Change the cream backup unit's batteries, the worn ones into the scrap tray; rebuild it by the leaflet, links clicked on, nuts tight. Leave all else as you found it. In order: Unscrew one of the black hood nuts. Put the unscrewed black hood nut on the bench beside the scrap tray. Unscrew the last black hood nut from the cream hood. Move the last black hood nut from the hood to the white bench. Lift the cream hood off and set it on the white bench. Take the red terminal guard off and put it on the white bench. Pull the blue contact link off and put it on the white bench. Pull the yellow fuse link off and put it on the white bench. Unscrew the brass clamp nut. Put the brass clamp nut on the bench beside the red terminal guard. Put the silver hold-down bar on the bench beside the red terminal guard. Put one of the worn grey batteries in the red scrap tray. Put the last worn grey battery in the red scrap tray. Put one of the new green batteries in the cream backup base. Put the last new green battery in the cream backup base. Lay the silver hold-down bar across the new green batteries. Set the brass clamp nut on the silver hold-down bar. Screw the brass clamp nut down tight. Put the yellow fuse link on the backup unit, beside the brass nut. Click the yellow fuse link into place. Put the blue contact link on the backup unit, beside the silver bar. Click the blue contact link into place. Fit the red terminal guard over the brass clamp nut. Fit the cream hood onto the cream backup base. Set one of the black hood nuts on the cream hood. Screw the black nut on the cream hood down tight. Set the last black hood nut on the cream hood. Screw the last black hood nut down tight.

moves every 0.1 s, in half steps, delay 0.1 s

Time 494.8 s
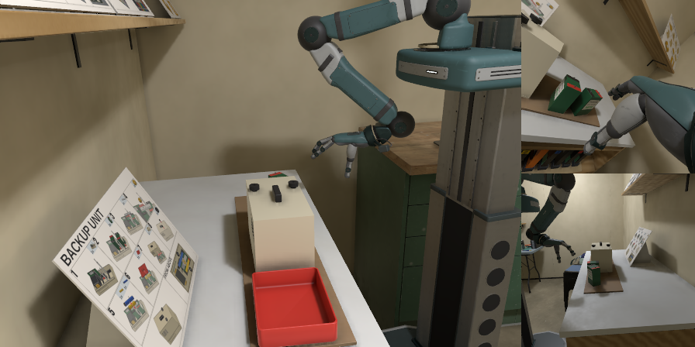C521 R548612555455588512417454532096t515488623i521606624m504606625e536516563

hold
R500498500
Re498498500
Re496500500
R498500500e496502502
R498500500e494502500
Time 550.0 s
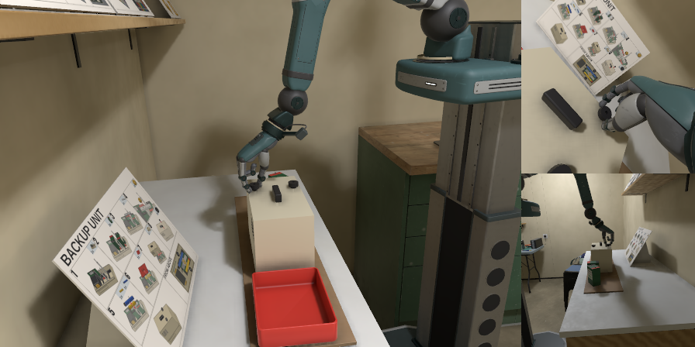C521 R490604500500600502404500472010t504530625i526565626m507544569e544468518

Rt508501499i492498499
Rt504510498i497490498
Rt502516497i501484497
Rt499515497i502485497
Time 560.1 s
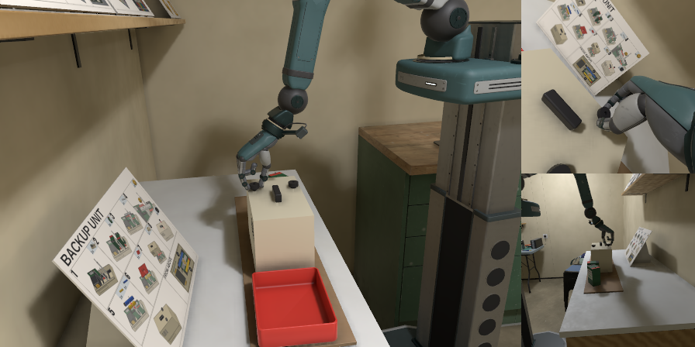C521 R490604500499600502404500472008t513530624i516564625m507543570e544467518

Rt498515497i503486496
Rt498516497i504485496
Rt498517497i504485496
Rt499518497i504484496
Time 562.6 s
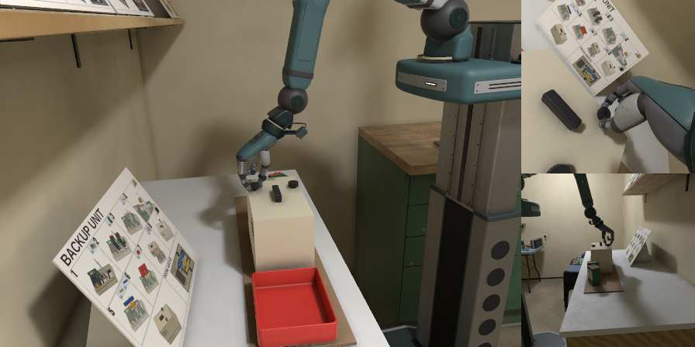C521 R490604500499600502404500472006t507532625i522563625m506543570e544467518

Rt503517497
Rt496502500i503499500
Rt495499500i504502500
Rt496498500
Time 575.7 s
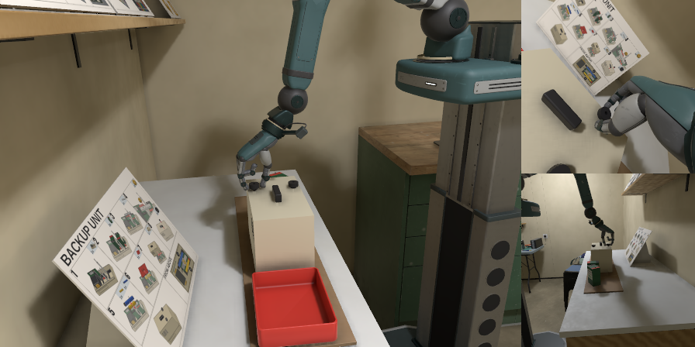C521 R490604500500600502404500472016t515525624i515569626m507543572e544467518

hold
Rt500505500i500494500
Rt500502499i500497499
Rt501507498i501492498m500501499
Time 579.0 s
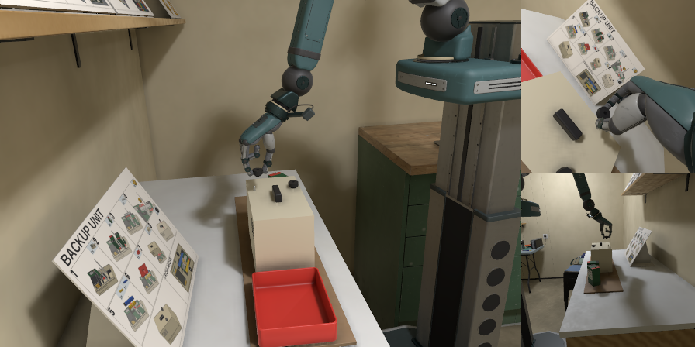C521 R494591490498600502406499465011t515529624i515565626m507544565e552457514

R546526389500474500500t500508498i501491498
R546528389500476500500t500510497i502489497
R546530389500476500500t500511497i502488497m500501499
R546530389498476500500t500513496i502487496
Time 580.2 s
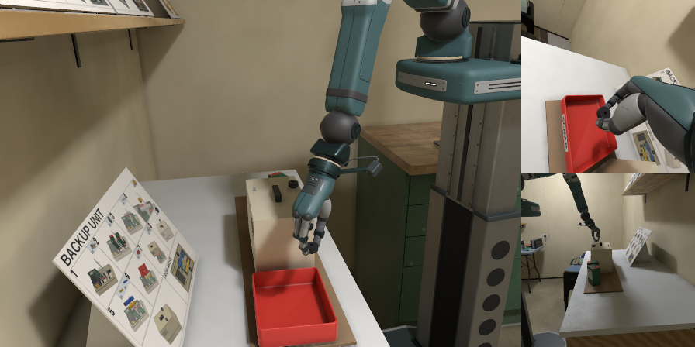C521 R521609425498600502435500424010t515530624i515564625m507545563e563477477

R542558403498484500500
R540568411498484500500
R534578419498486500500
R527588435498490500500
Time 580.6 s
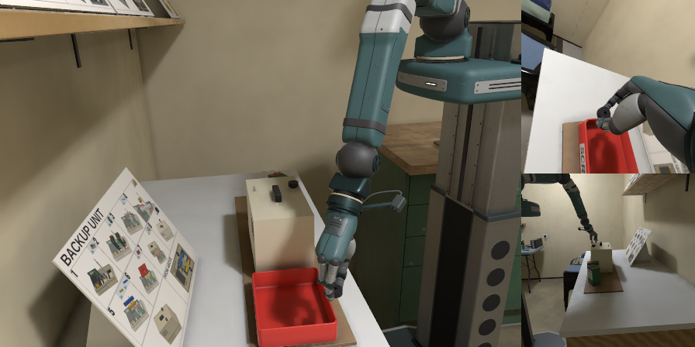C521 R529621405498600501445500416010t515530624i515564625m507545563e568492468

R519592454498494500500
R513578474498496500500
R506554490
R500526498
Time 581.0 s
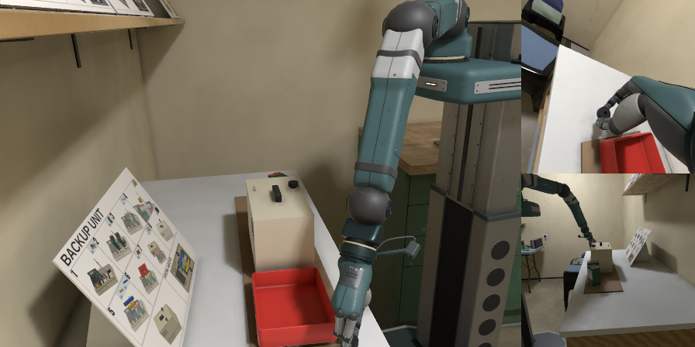C521 R533639395498600501450500413010t515530624i515564625m507545563e571513464

Rt500511497i502488497
Rt500507498i501492498
Rt500505499i501494499
R500500500
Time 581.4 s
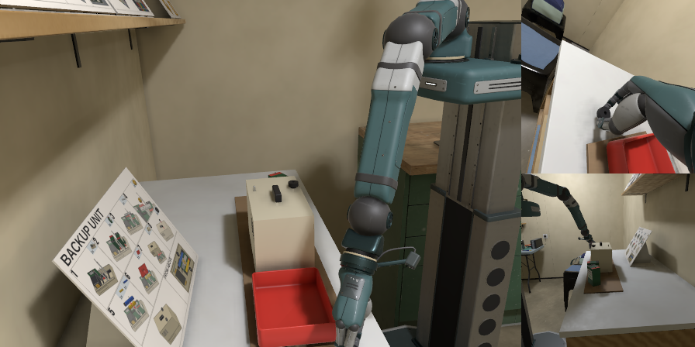C521 R533642395498600501450500413010t515529624i515564625m507545563e572517464

Ri501493498m500499501
hold
hold
R500502502
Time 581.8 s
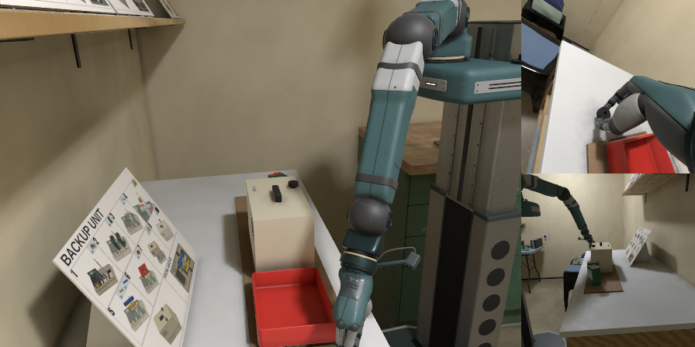C521 R533642395498600501450499413011t515528624i515564625m507544564e572517464

R500506502
R500510500
R500510500
R500510500
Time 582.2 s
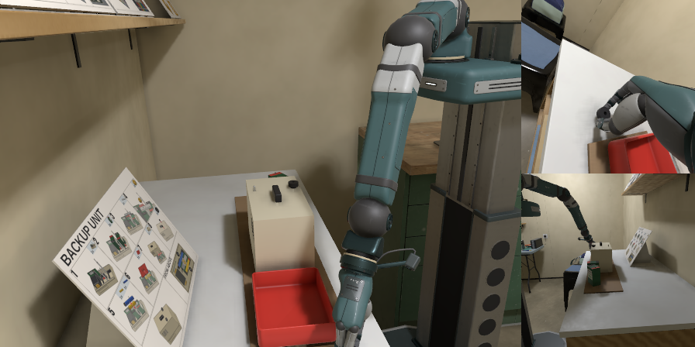C521 R533643395498600501450499413011t515528624i515564625m507544564e572518464

R500508500
R500510500
R500510500
R500510502
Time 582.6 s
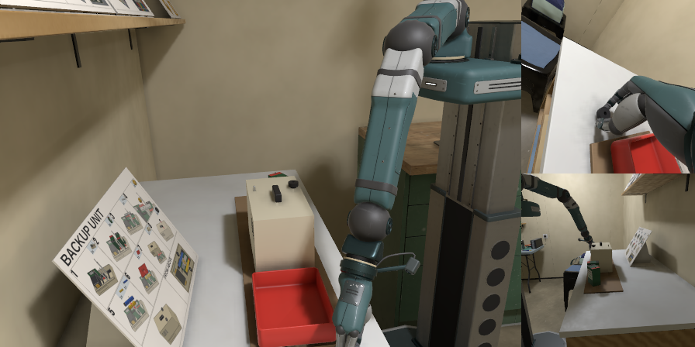C521 R533645395498600501450499413011t515528624i515564625m507544564e572520464

R500508502
R500510500
R500510500
R500500500t500509498i501492498
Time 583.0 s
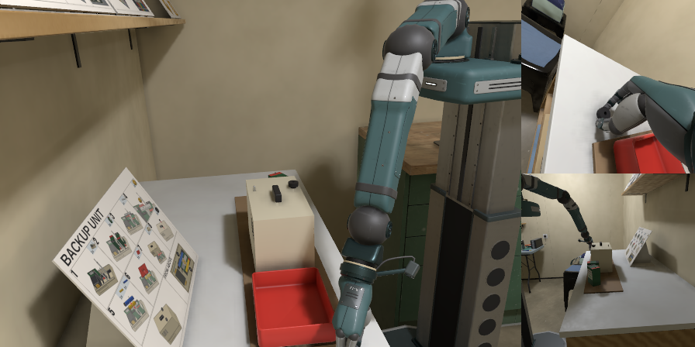C521 R533647395498600500450499413011t515528624i515564625m507544564e572522464

Rt501510498
Rt501510498m500501499
hold
Ri502491498
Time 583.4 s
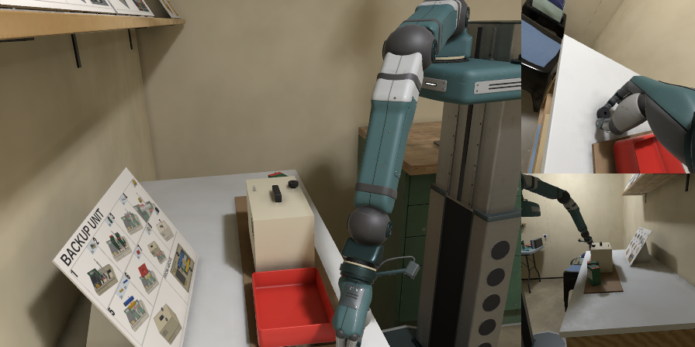C521 R533647395498600501450500413010t515529624i515564625m507545564e572522464

hold
Rt500507498i501492498
Rt500503499i500497499
Rt500499500i499501500
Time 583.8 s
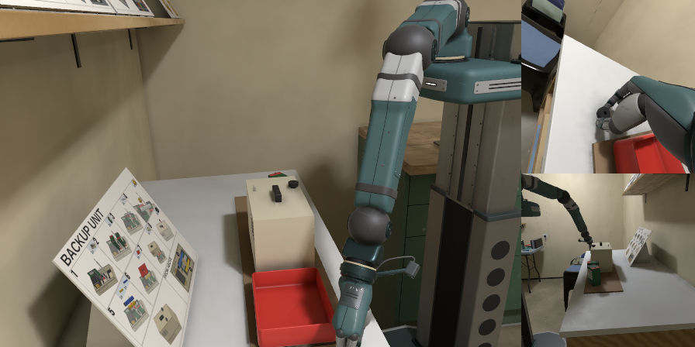C521 R533647395498600501450499413011t515529624i516564625m507545563e572522464

Rt500497500i500503500
Rt500495500i500505500
Rt500491500i500509500m500500503
Rt500491500i500507500m500499506
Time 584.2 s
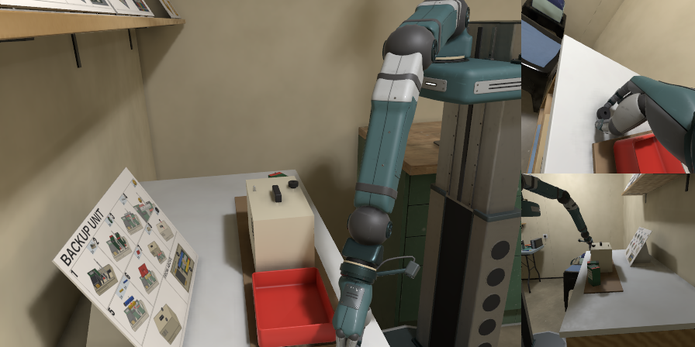C521 R533647395498600501450499413017t515525624i515569625m507545563e572522464

Rt501493500i500504500
Rt501495500m499500506
Rt500499500m499500505
Rt500502500m500499505
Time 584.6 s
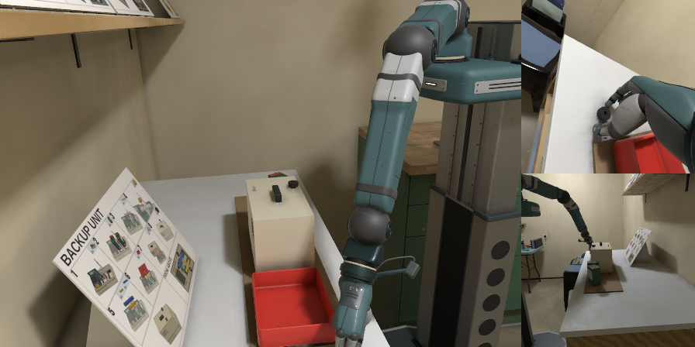C521 R533647395498600501450499413027t515517624i515574625m506544570e572522464

Rt500502500i500499500m500499503
Rt500507499i500493499m500499500
Rt500512498i501488498m500500497
Rt500501500i500501500m500500501
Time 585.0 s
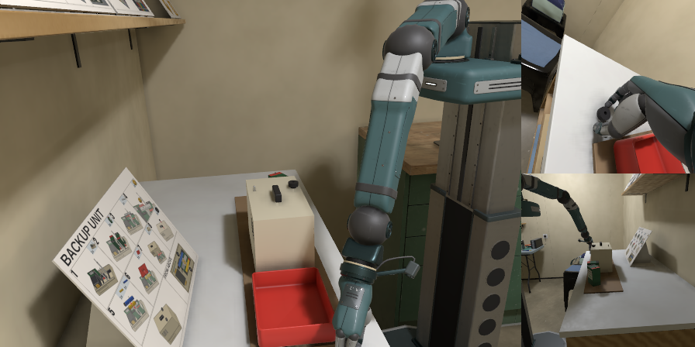C521 R533647395498600501450499413020t515521624i515570625m506543573e572522464

R500498502t500496501
R500484502
R500464502
R498434506
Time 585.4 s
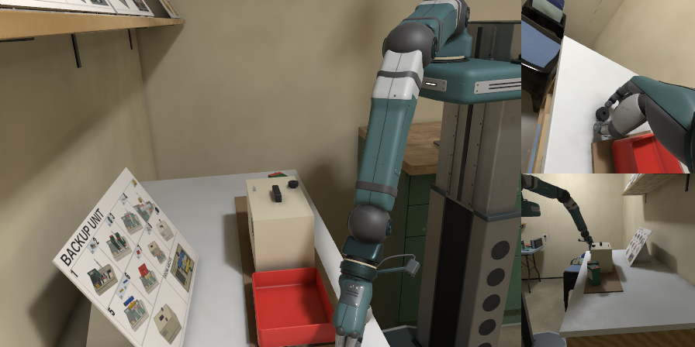C521 R533645395498600500450499413022t515521624i515573625m506543575e572521464

R498414514500502500500
R495402532500504500500
R491406554502506500500
R488416574502508500500
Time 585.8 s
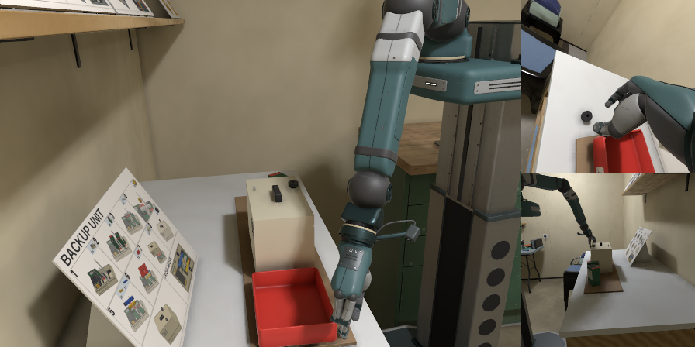C521 R533627399497600500448499414023t515520624i515573625m506543575e571503464

R486426586502512498500
R482438596502514498500
R482446602502514500500
R480456606502514500500
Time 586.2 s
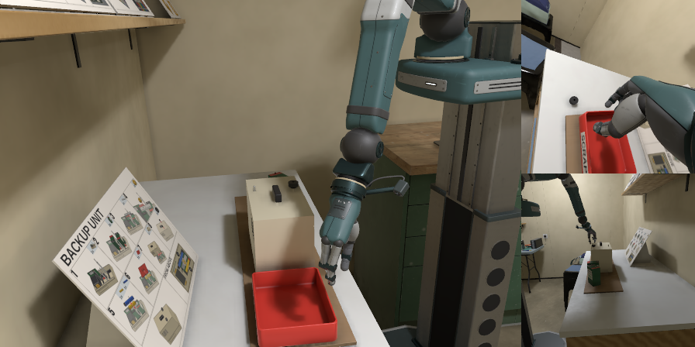C521 R530613417498600500442499419023t515520624i515573625m506543575e568483471

R480460610502516500500
R478466612502518498500
R478470612502520498500
R478474612502520500500
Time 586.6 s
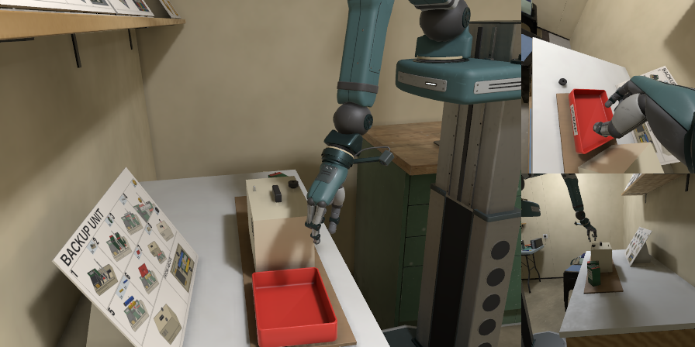C521 R526605438498600501433499426023t515520624i515573625m506543575e564470481

R478474614500522500500
R478474614500522500500
R478474614502524500500
R478474614502524500500
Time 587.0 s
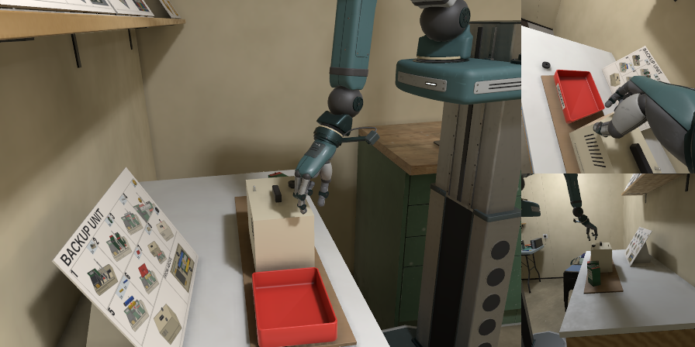C521 R523600461498600501422499437023t515520624i515573625m506543575e560462492

R478474614502526500500
R478476614502526500500
R478476614502528500500
R478484612502528500500
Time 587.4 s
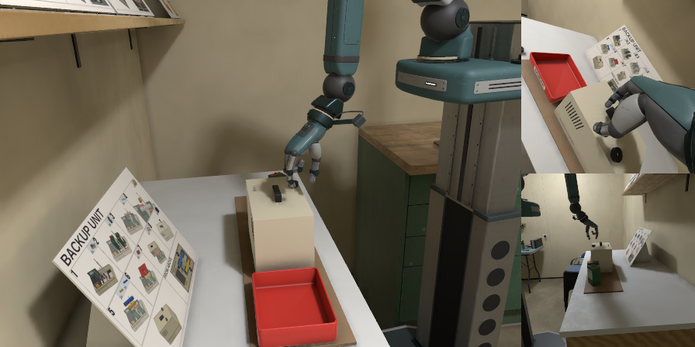C521 R519594483498600502412499452023t515520624i515573625m506543575e558456505

R480492606502526500500
R484506580502520500500
R489518550502512500500
R495518524
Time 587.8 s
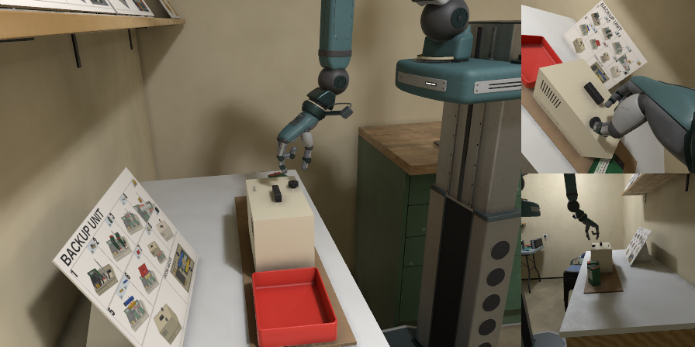C521 R516594501499600502406500467023t515520624i515573625m506543575e555453516

hold
hold
hold
hold
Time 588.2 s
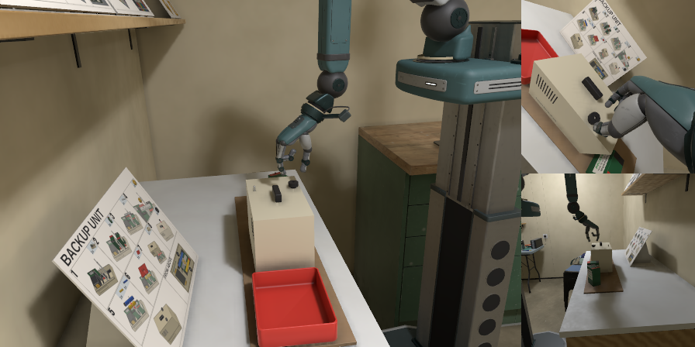C521 R516595503499600503405500468023t515520624i515573625m506543575e553455517

hold
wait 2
R500510500500502500500
R500520500
R500530500
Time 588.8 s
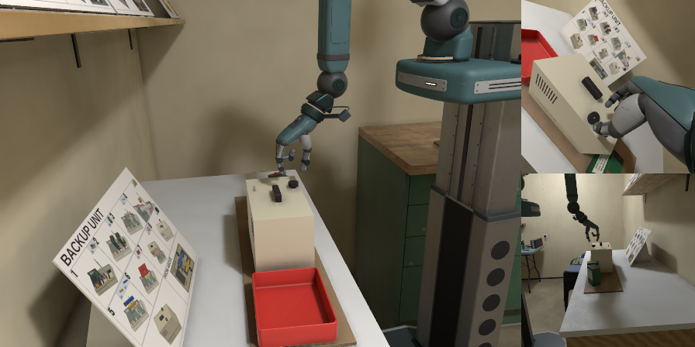C521 R515596503499600503405500468023t515520624i515573625m506543575e552456517

R500534500
R500530500500500500500
R502524500
R502514500
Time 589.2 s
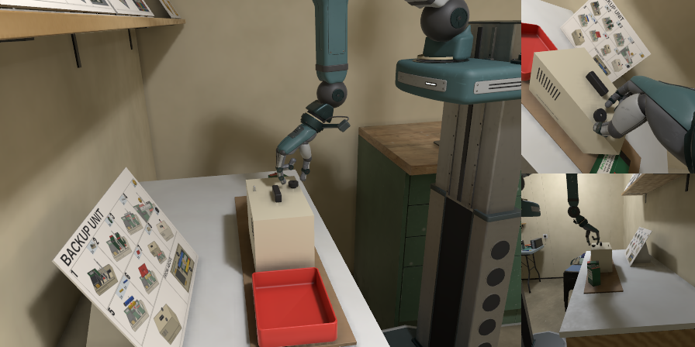C521 R515602503499600502405500469023t515520624i515573625m506543575e548461516

hold
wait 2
Rt500506500i500495500
hold
Rt500506500i500495500
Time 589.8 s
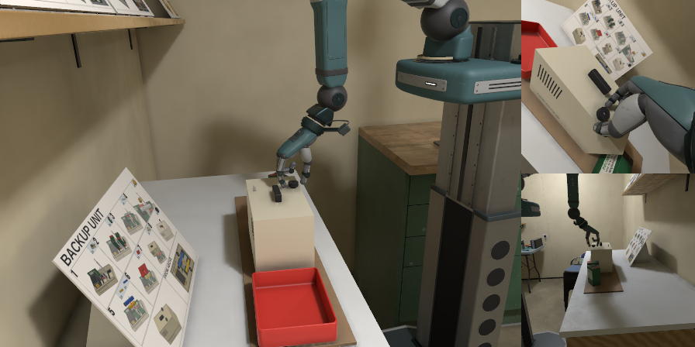C521 R516604503499600502405500468022t515521624i515572625m506543575e547463516

Rt500505500i500495500
Rt500504500i500495500
Rt500504500i500495500
Rt500504500i500499500
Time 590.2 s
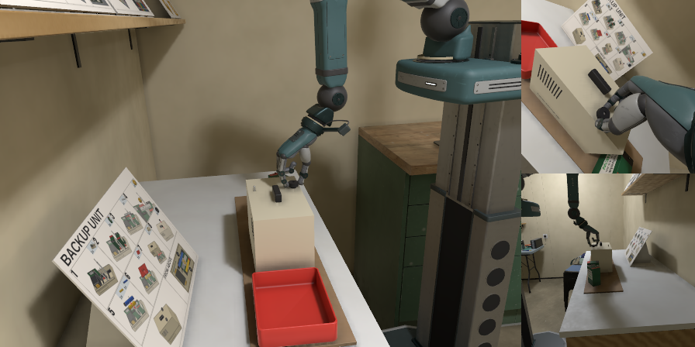C521 R516604503499600502405500468012t515528624i515566626m506543575e547463516

Rt500503499i500496499m500500499
Rt500507498i501491498m500500497
Rt501511496i502487496
Rt501511497m500500497
Rt501512497m500500497
Ri501488497m500500497
Rm500500497
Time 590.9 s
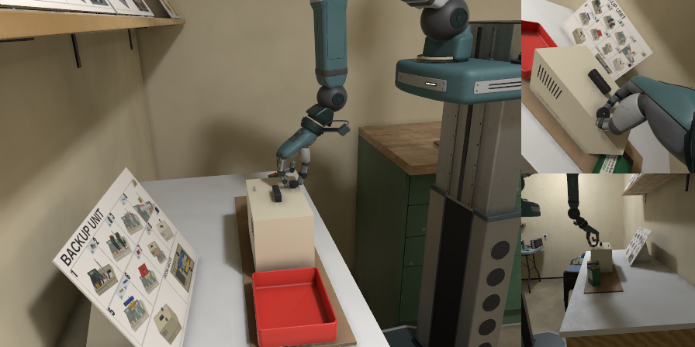C521 R515604503499600502405500468009t515530624i516564625m506543571e547463516

Rm500500497
R500500502
Rm500500497
hold
Rm500500497
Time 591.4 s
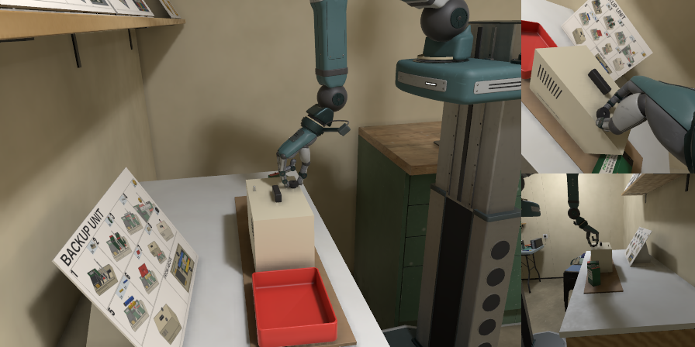C521 R516604503499600502405500468009t515530624i515564626m507544566e547463516

hold
hold
Rm500501499
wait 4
Rt501506498i501494498m500500501
Rt500496500i500504500m500500502
Rt500495500i500505500m500500503
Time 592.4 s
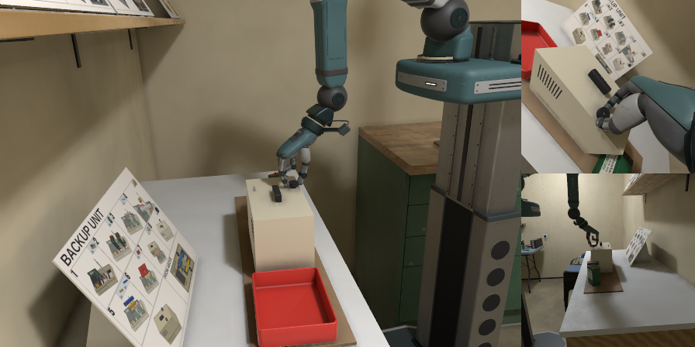C521 R516604503499600502405500468010t515529624i515565625m507544563e547463516

Rm500500503
hold
Rm500500502
Rt500501500i500498500
Rt500506499i500493499m500500502
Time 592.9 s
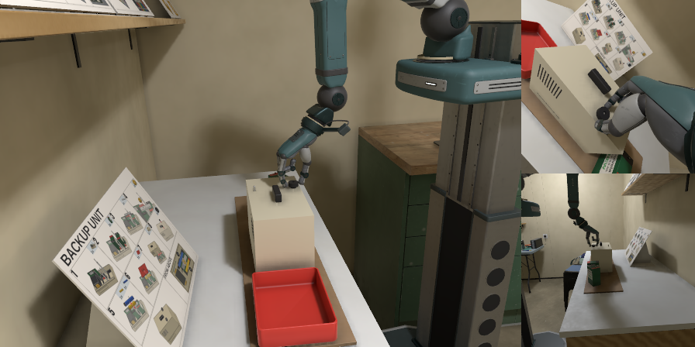C521 R516604503499600502405500469017t515525624i515569626m507544567e547463516

Rt501513498i501487498
Rt501516497i502484497
Rt498514497i503485496
Rm500500501
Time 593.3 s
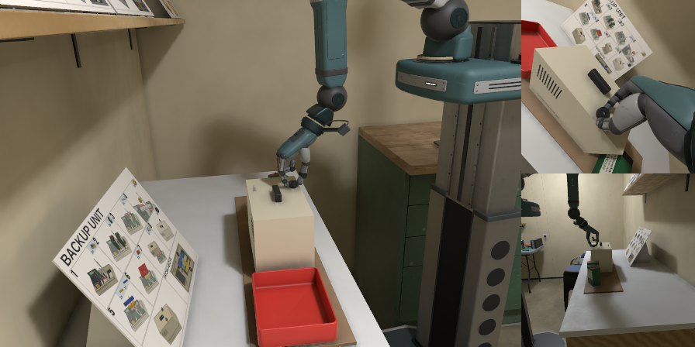C521 R516604503499600502405500469009t515530624i515564626m507544569e547463516

Rt497514496i503485495
Rt497515496i504485495
Rt497516496i504485495
Rt498517497i504484496
